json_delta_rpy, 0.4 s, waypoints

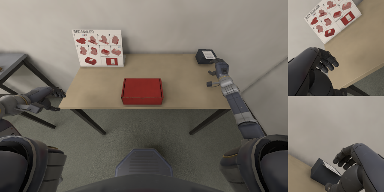R 674 -469 853, 82 -3 -57, 57 -3 82, 47, tips 15 16 125, 21 78 126, 4 78 125, -13 79 122, -27 80 109. L 354 406 904, 18 0 -98, -98 0 -18, 52, tips 15 -13 124, 21 -81 125, 4 -80 126, -13 -81 122, -27 -83 109. Base. Head 0 55. Camera 97 5 1320, 58 0 -82, 0 -100 0

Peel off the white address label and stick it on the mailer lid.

{"right": {"position": {"x": 6.5, "y": -4.8, "z": -8.6}, "rotation": {"roll": 0.1, "pitch": 0.2, "yaw": 0.0}, "thumb": {"thumb_x": -0.1, "thumb_y": -0.2, "thumb_z": 0.0}, "index": {"index_x": 0.2, "index_y": -0.5, "index_z": 0.5}, "middle": {"middle_x": 0.0, "middle_y": 0.5, "middle_z": -0.2}, "ring": {"ring_x": 0.1, "ring_y": -0.8, "ring_z": -0.1}, "little": {"little_x": -0.1, "little_y": -0.7, "little_z": 0.0}}, "left": {"position": {"x": 6.8, "y": -5.6, "z": -0.4}, "rotation": {"roll": 0.3, "pitch": 0.4, "yaw": 0.0}, "thumb": {"thumb_x": -0.2, "thumb_y": 0.2, "thumb_z": 0.0}, "index": {"index_x": 0.2, "index_y": 0.4, "index_z": -0.2}, "middle": {"middle_x": 0.0, "middle_y": 0.2, "middle_z": 0.0}, "ring": {"ring_x": 0.0, "ring_y": 0.3, "ring_z": 0.0}, "little": {"little_x": 0.1, "little_y": -0.2, "little_z": 0.0}}, "base": {"forward": 67.4, "left": -44.2, "turn_left": -0.1}}
